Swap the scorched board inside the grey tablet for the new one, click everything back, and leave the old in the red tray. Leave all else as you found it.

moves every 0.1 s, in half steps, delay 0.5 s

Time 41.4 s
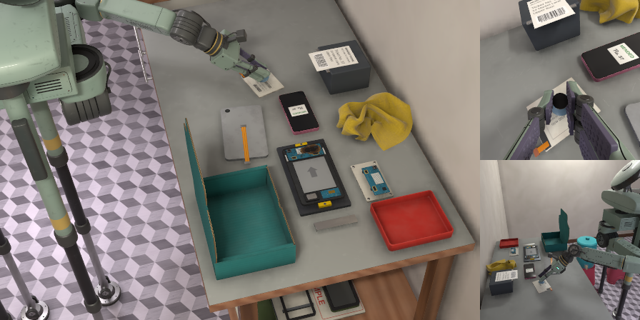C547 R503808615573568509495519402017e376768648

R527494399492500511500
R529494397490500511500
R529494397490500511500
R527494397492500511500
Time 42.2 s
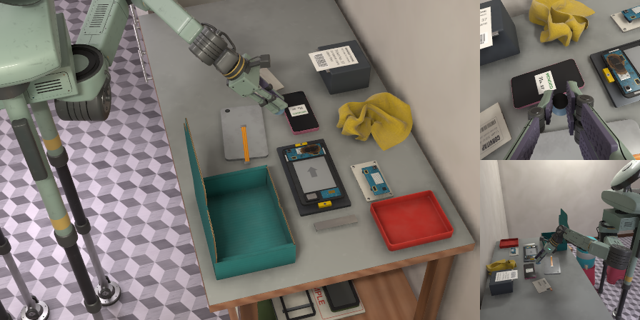C547 R514804574561579502494507400017e422755645

hold
R500500500500500500500
hold
hold
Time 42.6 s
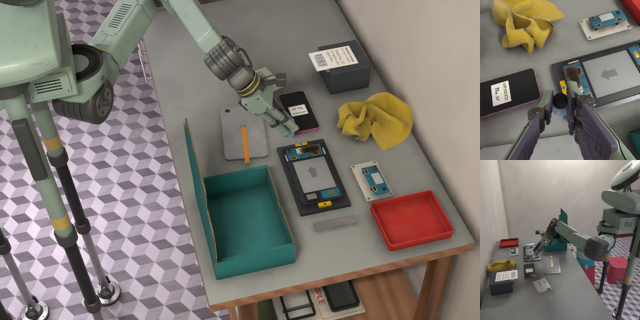C547 R519803557556583499494502400017e441751636

R518510501
R534518501500500498500
R536528499
R529530498
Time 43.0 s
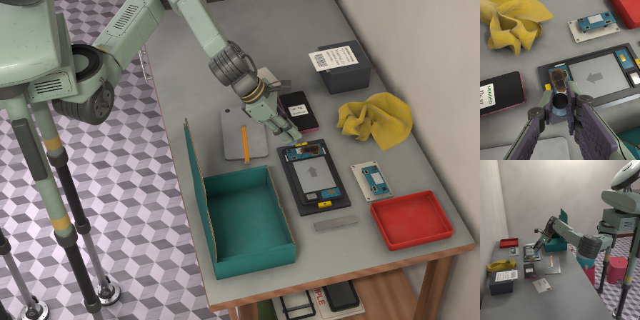C547 R519803554555583498494501400017e443751635

R516526500500500498500
R510522499
R504520499
R500516500
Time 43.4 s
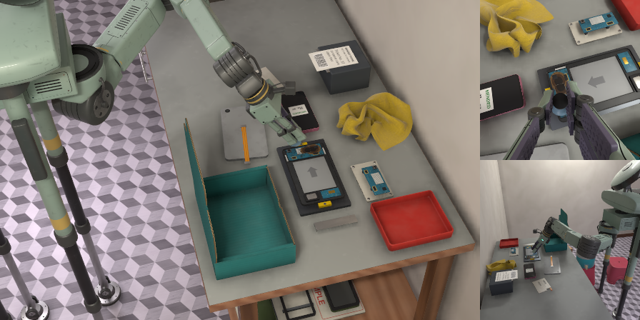C547 R524805554556583498494502400017e446753634

R498512502
hold
R500504502
R500496502502498500500
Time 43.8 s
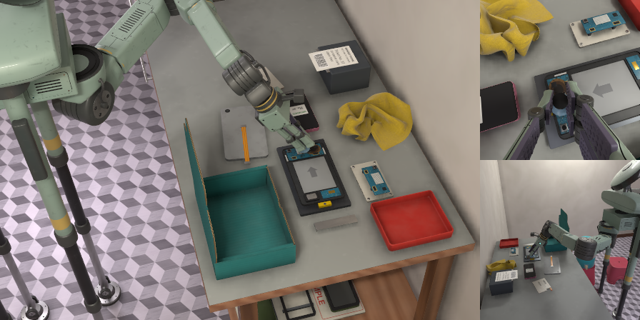C547 R527811554556583498494502400017e448755633

R500482502
R500470500500500500500
R498478500
hold
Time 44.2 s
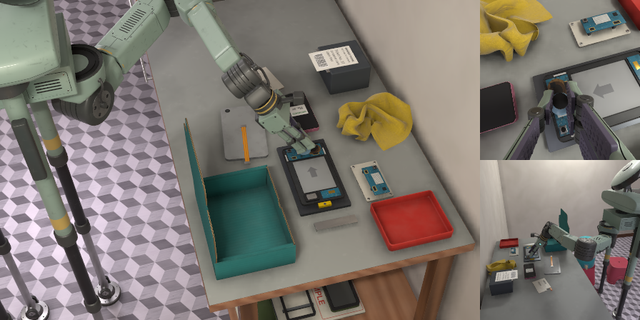C547 R527811554557582498494502400017e448756634

R500500500
hold
R503498496
R514494486
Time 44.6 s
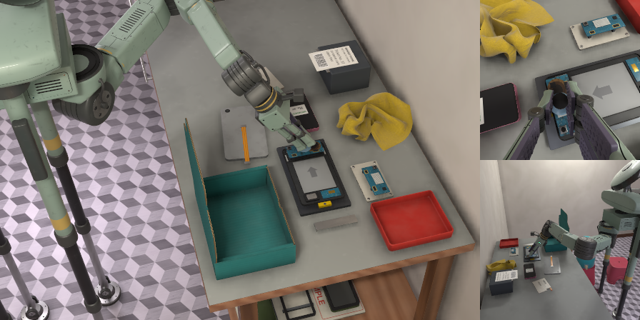C547 R527807554557582499494502400017e447753633

R531490470
R550488451500504500500
R566486437500508500500
R575486428500512498500
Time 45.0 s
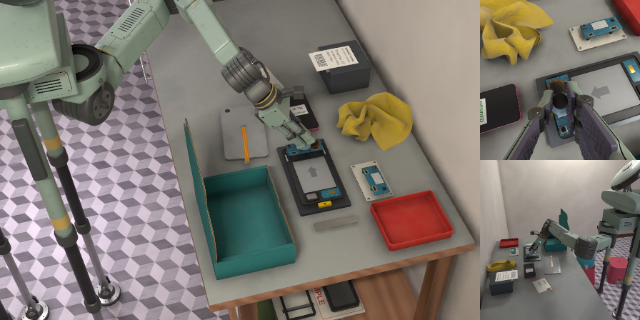C547 R527807554557582498494502400017e448753633

R575488426500512498500
R575490426500512498500
R575490426500510498500
R578490424498512498500
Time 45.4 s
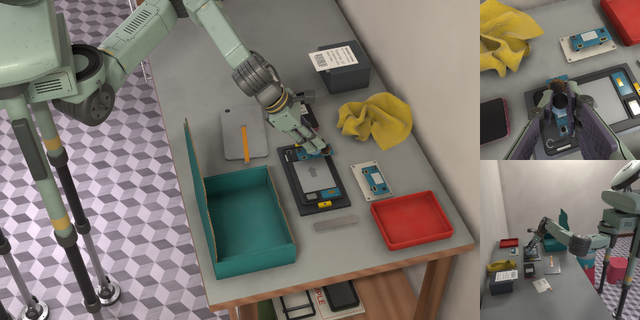C547 R539804543556583497491502400017e458753625

R575492426498512498500
R575492428500512498500
R577492426500510498500
R577492426500510498500
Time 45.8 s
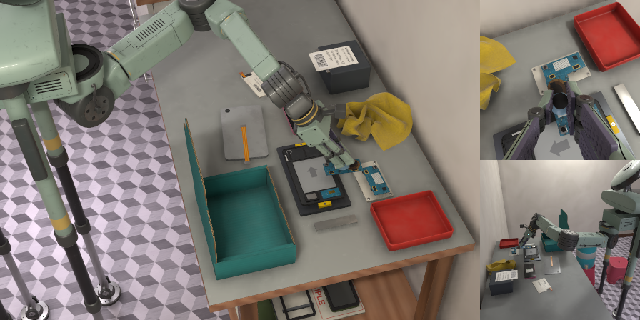C547 R555802527556582492483502402017e471754610

R575492428498510498500
R566492435498510498500
R552494451500508498500
R530496472
